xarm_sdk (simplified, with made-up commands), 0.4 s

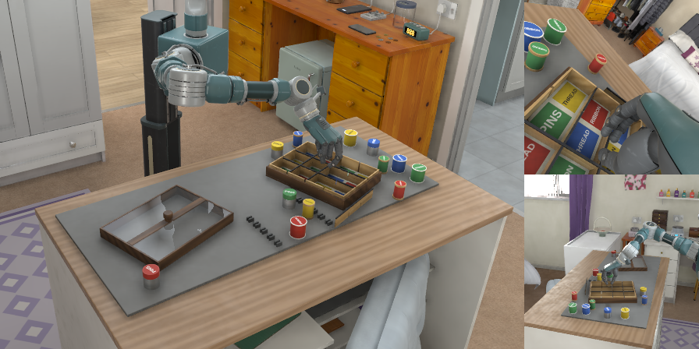R 606 -164 1030, 7 -2 -100, 98 -21 7, 13, tips 15 33 124, 24 61 125, 7 61 125, -10 41 61, -22 40 55. Base. Camera 1087 -1646 1913, -36 78 -52, 90 44 4
arm.set_servo_cartesian([606.1, -164.3, 1029.7, 176.0, 0.3, 78.0])
arm.set_gripper_position(116)
arm.move_thumb(14.8, 32.8, 124.2)
arm.move_index(24.1, 60.8, 125.1)
arm.move_middle(6.8, 61.1, 125.2)
arm.move_ring(-9.8, 41.4, 60.9)
arm.move_little(-21.8, 39.8, 54.8)
base.move(0.0, 0.0, 0.0)

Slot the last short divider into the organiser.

arm.set_servo_cartesian([661.2, -240.1, 1035.2, 178.0, 0.3, 77.9])
arm.set_gripper_position(120)
arm.move_thumb(14.8, 32.1, 124.2)
arm.move_middle(6.8, 61.3, 125.2)
arm.move_ring(-9.7, 41.0, 64.2)
arm.move_little(-21.2, 38.8, 58.9)
base.move(0.1, 0.0, 0.0)
